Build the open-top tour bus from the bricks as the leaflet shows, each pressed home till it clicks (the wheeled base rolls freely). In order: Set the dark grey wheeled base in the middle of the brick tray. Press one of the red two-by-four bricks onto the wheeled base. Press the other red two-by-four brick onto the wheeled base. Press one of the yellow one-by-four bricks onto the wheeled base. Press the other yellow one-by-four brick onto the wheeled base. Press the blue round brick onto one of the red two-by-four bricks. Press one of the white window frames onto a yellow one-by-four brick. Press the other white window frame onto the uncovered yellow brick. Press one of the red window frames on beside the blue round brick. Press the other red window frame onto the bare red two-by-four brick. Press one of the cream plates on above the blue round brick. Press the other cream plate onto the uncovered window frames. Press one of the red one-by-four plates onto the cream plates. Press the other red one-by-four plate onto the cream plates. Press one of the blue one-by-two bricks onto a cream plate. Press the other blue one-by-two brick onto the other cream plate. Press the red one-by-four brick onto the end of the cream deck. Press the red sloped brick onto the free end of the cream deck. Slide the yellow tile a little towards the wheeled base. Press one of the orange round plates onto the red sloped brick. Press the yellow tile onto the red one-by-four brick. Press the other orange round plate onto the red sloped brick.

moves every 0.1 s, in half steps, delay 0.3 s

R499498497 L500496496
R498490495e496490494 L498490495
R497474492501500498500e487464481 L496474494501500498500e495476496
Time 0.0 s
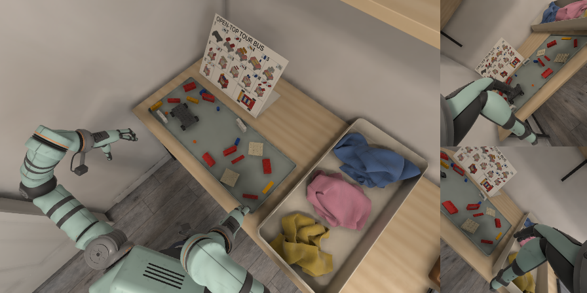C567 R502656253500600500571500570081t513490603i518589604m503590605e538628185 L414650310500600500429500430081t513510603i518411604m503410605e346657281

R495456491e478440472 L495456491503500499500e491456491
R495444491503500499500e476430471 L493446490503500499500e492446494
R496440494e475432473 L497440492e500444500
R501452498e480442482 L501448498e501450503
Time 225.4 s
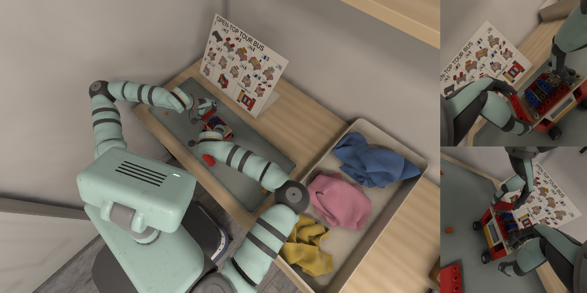C567 R491692336500600501531499595038t513514605i520564605m505565605e542640266 L479690365503600497426500433058t513497605i520426605m505426605e386648363

L502496496
hold
hold
Ri500500501
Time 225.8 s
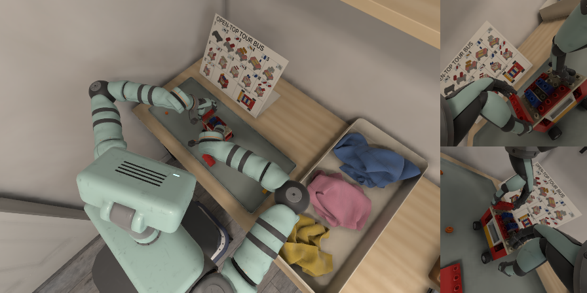C567 R491692336500600500531499595038t513514605i520564605m505565605e542640266 L479690365503600497426500433058t513497605i520426605m505426605e386648363

hold
hold
hold
Ri500501500
L498500499
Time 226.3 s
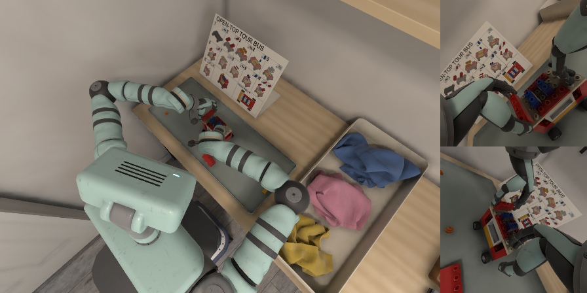C567 R491692336500600501531499595038t513514605i520564606m505565605e542640266 L479690365503600497426500433058t513497605i520426605m505426605e386648363

L498502499498500499500
L499502497
L501504498
L501502498
hold
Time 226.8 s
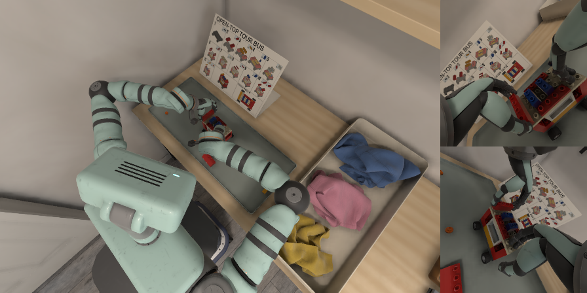C567 R491692336500600501531499595038t513514605i520564606m505565605e542640266 L479691365503600496426500433058t513497605i520426605m505426605e386648363

hold
L501506498
Ri500501500 L501512498
L501514498
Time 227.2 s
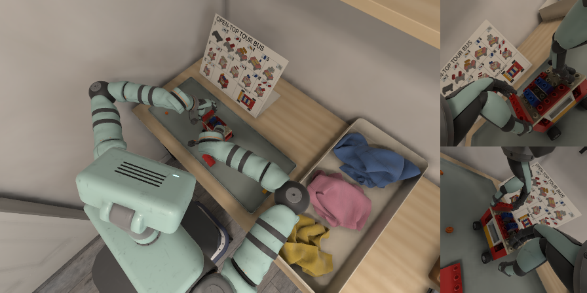C567 R491692336500600501531499595038t513514605i520565606m505565605e542640266 L479691365503600496426500433058t513497605i520426605m505426605e386649363

L499514497
hold
hold
Ri501501499
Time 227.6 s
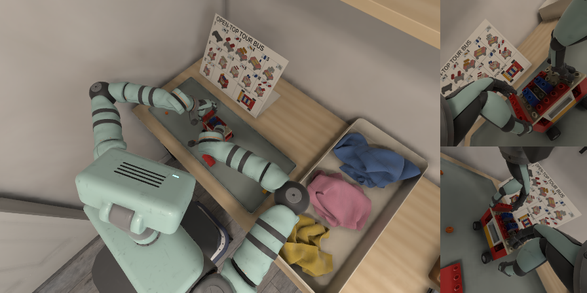C567 R491692336500600501531499595038t513514605i520565606m505565605e542640266 L479692365504600496426500433059t513497605i520426605m505426605e386649363

hold
L500510500
hold
Ri500500501 Lt500481499m500507500
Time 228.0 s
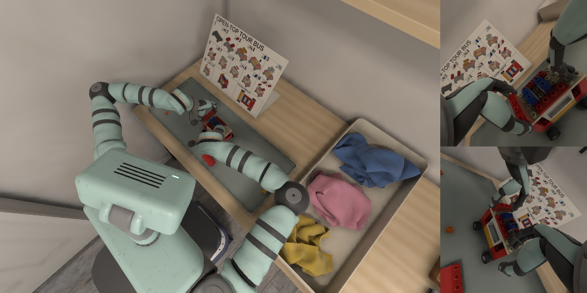C567 R491692336500600501531499595039t513514605i520565605m505565605e542640266 L479693365504600496426500433058t513497604i521426605m505426605e386650363

Lt500482500i499508500
Ri500499501 L499506497t500492500i499503500m500503500
L498502499t501500500i500499500m500501500
L500498500t500501500i500499500m500499500
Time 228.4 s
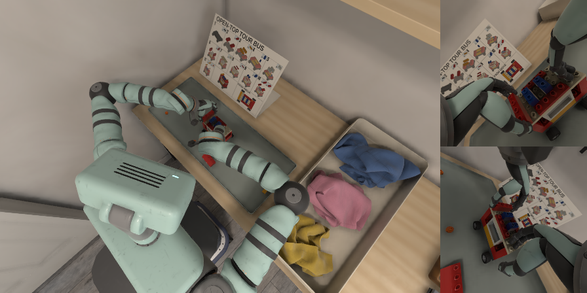C567 R491693336500600500531500595039t513514605i520566604m505565605e542640267 L479693365504600496425500433058t513497604i521427605m505427605e386650363

R501498498 L499494497t500502500i500498500m500499500
R501492498i499500500 L499492497t500502500i500498500m500498500
R500482496 L499492497t500503500i500496500m500496500
R506476483500494500500 L500492496t500505500i500493500m500493500
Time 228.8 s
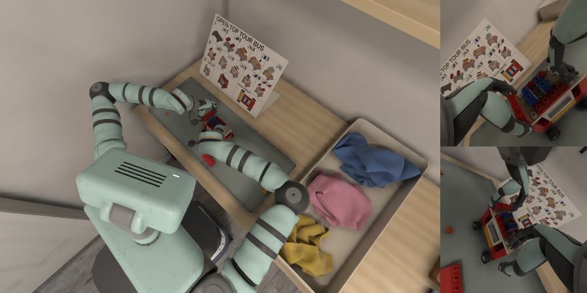C567 R491692336500600501531499595038t513514605i521564605m505565605e542640266 L479693365503600496426500433061t513499604i521425605m505426605e386650363

R512476468500488500500 Lt500503500i499494500
R523482449500484500500 L502490496t500501500i499497500
R534494432500480500500 L501484498
R538504423502478501500 L501472494500508500500
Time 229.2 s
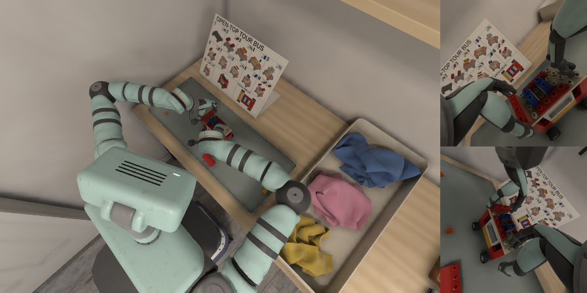C567 R491690336500600500530500595038t513514605i520564605m505565605e543638265 L479692365503600496426500433067t513502604i521422605m505422605e386649363

R538510423500478500500 L500460487502520501500
R535514424500478500500 L499456478502528501500
R535520424500478500500 L499460469500534500500
R536526426500476500500 L499470460500536500500
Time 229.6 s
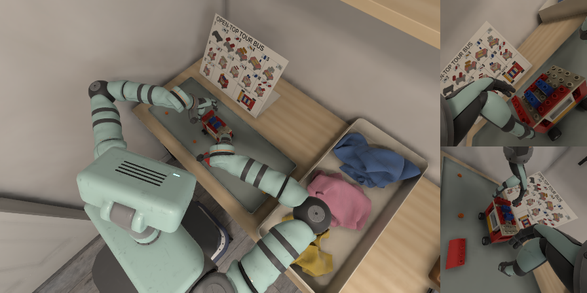C567 R498688322500600502515498599038t513514605i520564605m505565605e555639253 L479689365503600496424500435074t513504604i520418605m505418605e386647363

R535530428500476500500 L499480453502538501500
R534538432500478500500 L501490450502538501500
R529548438500478500500 L499496449500536500500
R521548455500480500500 L499502449500536500500
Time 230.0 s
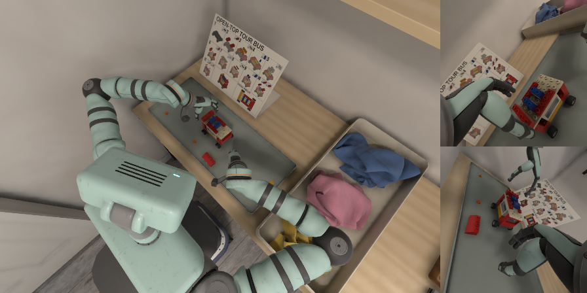C567 R505692308500600503500497600038t513514605i520564605m505565605e565645235 L479682360502600496412500452074t513504604i520418605m505418605e383643362

R512542475500482500500 L499506449500536500500
R505528489498488499500 L498512451502538501500
R500510496 L499516453502538501500
L499520455500536500500
